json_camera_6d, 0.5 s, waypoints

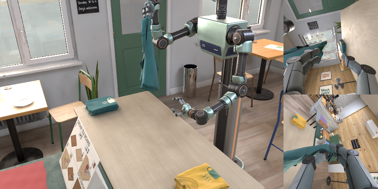R 34 -490 1642, -20 72 -66, -52 -65 -55, 0, tips 0 -5 146, 12 4 147, -12 6 149. L 219 70 1770, -61 -30 73, -14 95 27, 54, tips 0 36 145, 12 -36 147, -12 -36 147. Base. Camera 1035, -4 -90 -43
{"right": {"position": [0.034, -0.490, 1.642], "rotation": [0.833, -0.235, -0.501, -0.518, -0.652, -0.554], "gripper": 0.000, "thumb": [0.000, -0.005, 0.146], "index": [0.012, 0.004, 0.147], "middle": [-0.012, 0.006, 0.149]}, "left": {"position": [0.219, 0.070, 1.770], "rotation": [0.779, -0.062, 0.624, -0.141, 0.952, 0.271], "gripper": 0.054, "thumb": [0.000, 0.036, 0.145], "index": [0.012, -0.036, 0.147], "middle": [-0.012, -0.036, 0.147]}, "base": [0.000, 0.000, 0.000]}

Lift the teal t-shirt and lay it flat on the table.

{"right": {"position": [0.042, -0.477, 1.627], "rotation": [0.837, -0.265, -0.479, -0.522, -0.649, -0.553], "gripper": 0.000, "thumb": [0.000, 0.022, 0.130], "index": [0.012, -0.014, 0.137], "middle": [-0.012, -0.018, 0.136]}, "left": {"position": [0.235, 0.040, 1.740], "rotation": [0.690, 0.210, 0.693, -0.347, 0.936, 0.062], "gripper": 0.053, "thumb": [0.000, 0.035, 0.145], "index": [0.012, -0.035, 0.147], "middle": [-0.012, -0.035, 0.147]}, "base": [0.000, 0.000, 0.000]}
